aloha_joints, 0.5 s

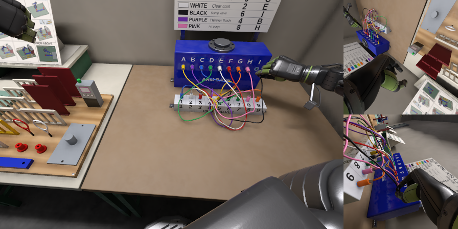R joints 101 104 -114 76 -2 50 42, 424 -606 131, 79 -6 -61, 44 75 49, 1, tips 17 36 124, 17 59 127, 7 45 62, -10 43 56, -22 42 51. L joints 128 21 -125 57 -37 61 59, 664 137 333, 81 2 -59, 38 75 54, 14, tips 15 -26 124, 15 -68 126, 6 -43 74, -10 -40 66, -21 -39 60. Torso joints 389. Base. Head -26 49. Camera 92 -37 505, 59 -29 -75, -44 -90 0
[2.238, 0.370, -2.184, 0.989, -0.639, 1.059, 1.033, 0.15, 0.015, -0.026, 0.124, 0.015, -0.068, 0.126, 0.006, -0.043, 0.074, -0.010, -0.040, 0.066, -0.021, -0.039, 0.060, 1.754, 1.807, -1.984, 1.322, -0.043, 0.880, 0.734, 0.02, 0.017, 0.036, 0.124, 0.017, 0.059, 0.127, 0.007, 0.045, 0.062, -0.010, 0.043, 0.056, -0.022, 0.042, 0.051, 0.389, 0.000, 0.000, 0.000, -0.452, 0.851]

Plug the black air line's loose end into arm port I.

[2.239, 0.371, -2.184, 0.990, -0.640, 1.059, 1.034, 0.15, 0.016, -0.025, 0.124, 0.015, -0.068, 0.125, 0.006, -0.043, 0.074, -0.010, -0.040, 0.066, -0.021, -0.039, 0.060, 1.763, 1.746, -2.011, 1.227, -0.008, 0.938, 0.701, 0.00, 0.018, 0.051, 0.119, 0.018, 0.044, 0.121, 0.007, 0.045, 0.062, -0.011, 0.043, 0.055, -0.022, 0.041, 0.052, 0.389, 0.000, 0.000, 0.000, -0.450, 0.851]
